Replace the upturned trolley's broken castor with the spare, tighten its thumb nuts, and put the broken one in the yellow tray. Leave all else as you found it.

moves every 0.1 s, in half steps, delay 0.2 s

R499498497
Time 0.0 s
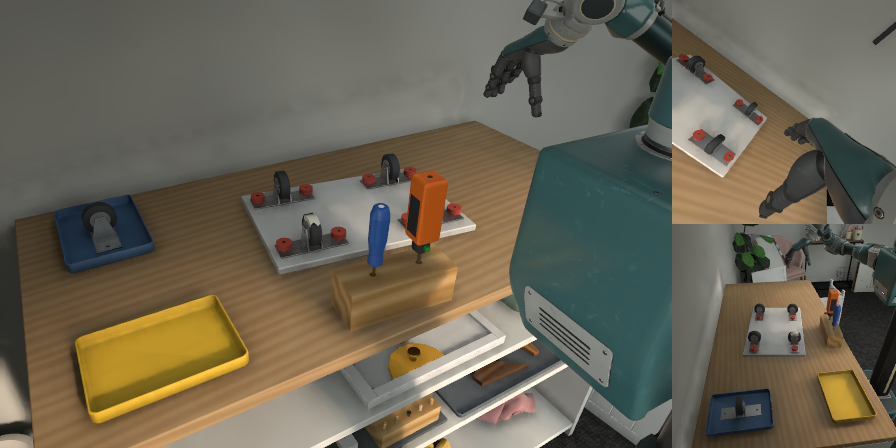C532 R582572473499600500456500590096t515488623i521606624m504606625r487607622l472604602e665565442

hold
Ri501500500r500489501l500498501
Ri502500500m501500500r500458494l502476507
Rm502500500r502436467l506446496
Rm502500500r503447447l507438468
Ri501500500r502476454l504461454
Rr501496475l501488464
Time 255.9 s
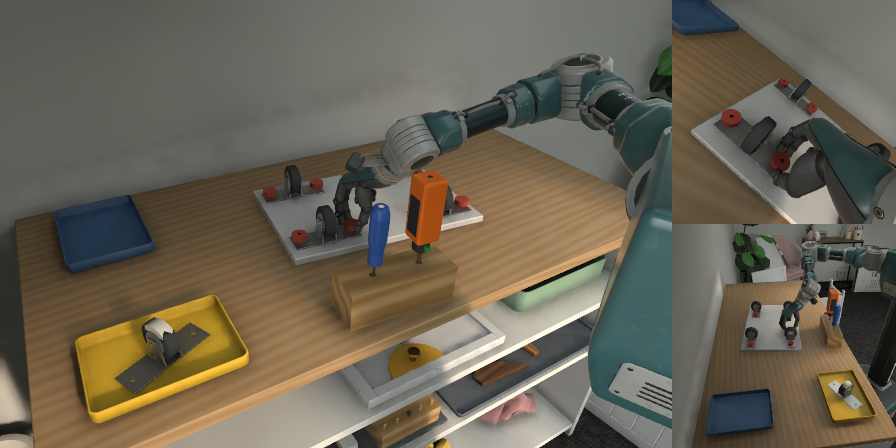C532 R510629457490599494452500588022t515529623i524567625m506567625r490540563l479539558e605564463

R499496497503606499500t502514496i499493498m500493497r500500499
R499498497501584498500t501501500i501500500m500499500r500500501l500500501e429514478
R500498496501538498500t501499500i500502500m500501500r500500502
R501498498501474498500t501499500i500503500m500502500
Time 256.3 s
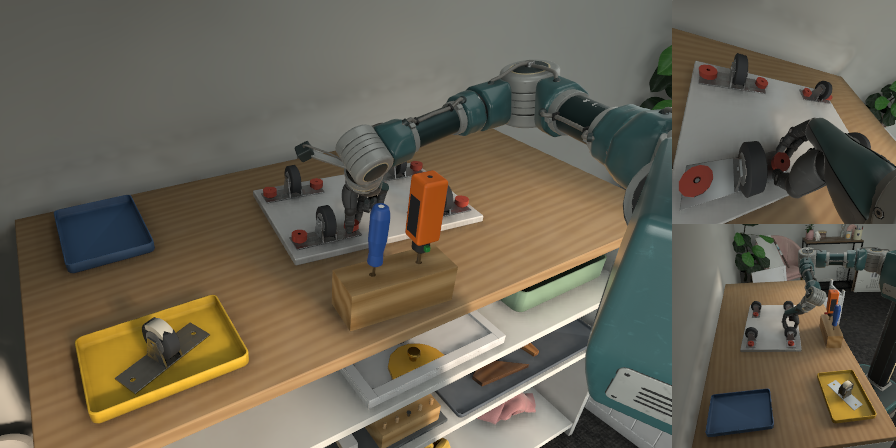C532 R510629457489599503533500594022t514529624i524565625m506566625r491540560l479539555e583567460

R503498499500422500500t501498500i499503500m500502500
R504498500498394499500
R505500498498384499500i499500500e608482520
R503500499500382500500i500499500
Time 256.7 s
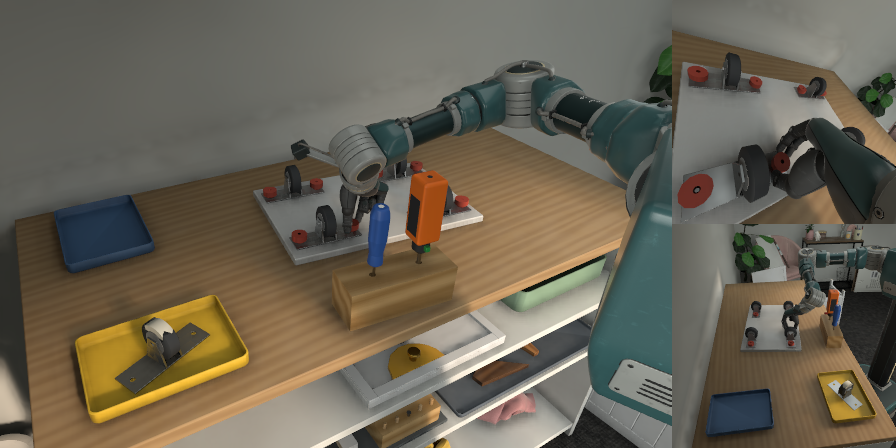C532 R510629457490599503524500597027t515527624i524569625m506569625r491540562l479539556e585566461

R501498498499388502500t500499500i501500500r500500501l500500501
R500496500499398502500t500498500i501501500m500501500r500500502l500500502e584488499
R500498500499408502500t500500501i500500501m500498500r499500504l500500503
R500498500499432502500t500503500i500496500m500496500
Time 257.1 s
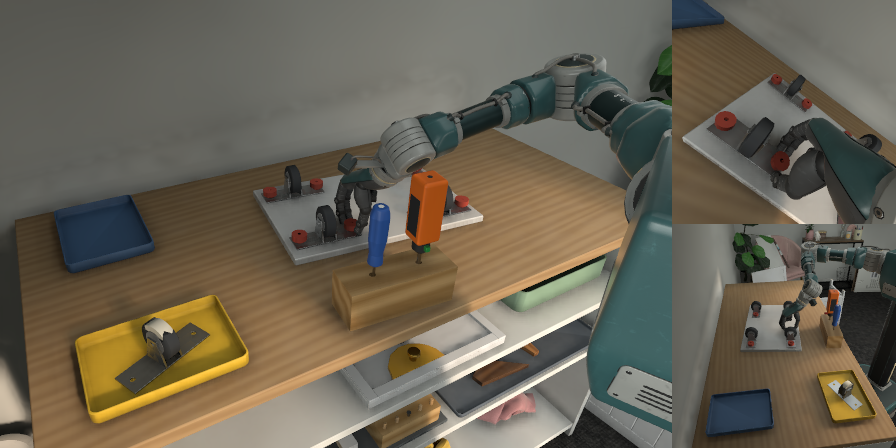C532 R511629457492600494443501582029t515526624i524569625m506570625r491540562l479539556e607563463

R500500500499458502500t500504500
R499498497499480502500t501509498i499495499m500496499r500501500
R501498498499494502500t502521493i498490497m500491496r500500497l500500498
Rt503529489i498486496m500487494
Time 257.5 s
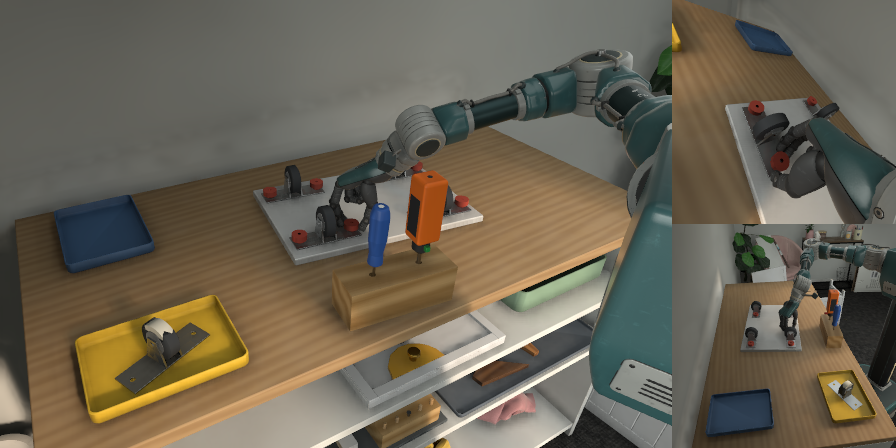C532 R510629457496600491410500544026t515527624i524568625m506567626r490540566l479539559e615561463

Rt503527490i498487496r500500497l501500497
Rt503527490i498486496m499486495r500500497
R500498496500518500500t502525491i498487496m499487495l501501498e492492499
R500498494501542498500t502522493i498488497m499489496r500500497l500500498
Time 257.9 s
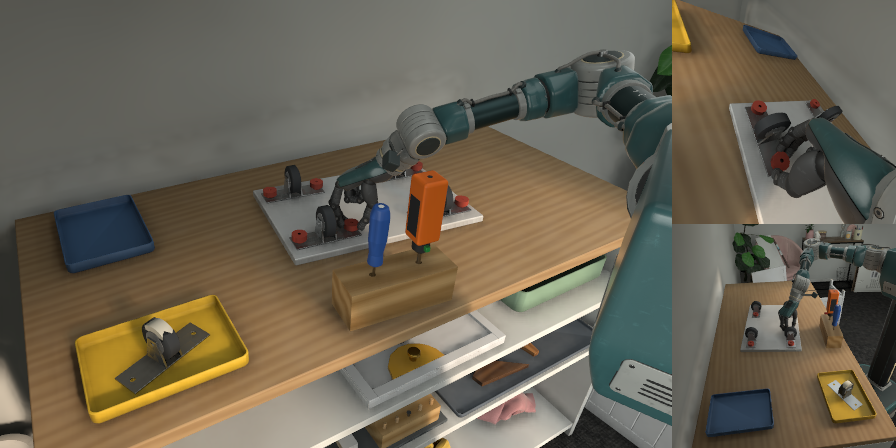C532 R511629457495599490409500541021t515530624i524566625m506566625r490540563l479540557e616562463

R500498494501572498500t502519494i499491498m500491497l500500498
R500498494500596500500t502515496i499493498m500493498r500501497l500500498
R500498496502610501500t501511497i499494498m501494498r500501497l500501498
R498498495503614499500t501507498i499496499m501496498l500501498
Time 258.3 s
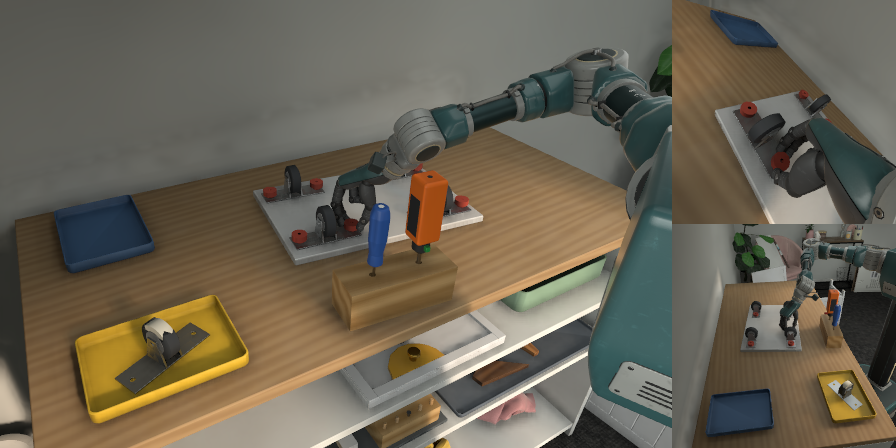C532 R510629457494599492425501566021t515530624i524566625m505566625r490540560l479540555e612561463

R498498495501614498500t501506498i499497499r500501498l500501498e390514488
R498498495501612498500t501505499m500497499
R498498495503594499500t501503500i500499500m500499500r500501500l501500500e411510479
R500498496501568498500t501501500i500501500m499500500r500499501l500499501
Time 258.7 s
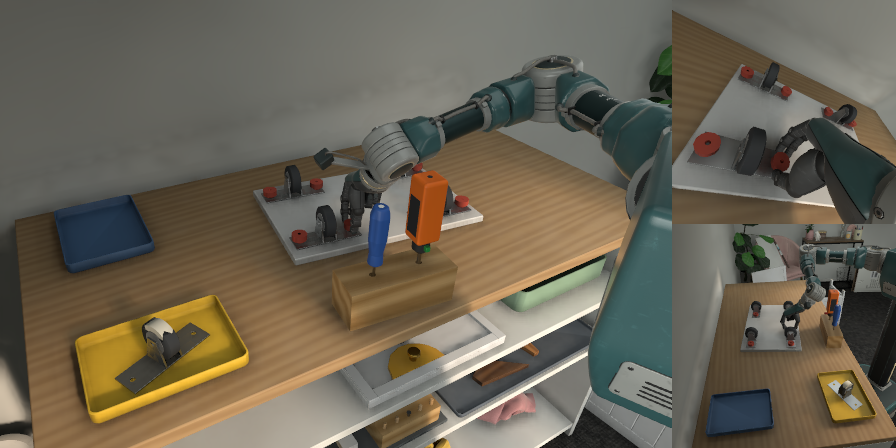C532 R510629457489599499497501600023t514528624i524566625m507567625r490541557l478541552e592564462

R500498496501522498500t501499500i500501500m500501500
R501498498501474498500t501499500i500502500m500501500l500500501
R503498499500432500500t501498500i500502500m500502500
R503500499498404499500t500497500i500503500m500503500e589486521
